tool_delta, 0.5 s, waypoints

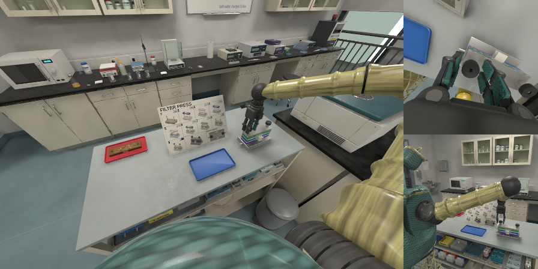R 288 539 614, 1 100 0, 85 0 52, 46. Base. Head -14 44. Camera 687, 0 69 72, 100 0 0

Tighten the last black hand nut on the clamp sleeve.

R500500500500500512460 B500500500
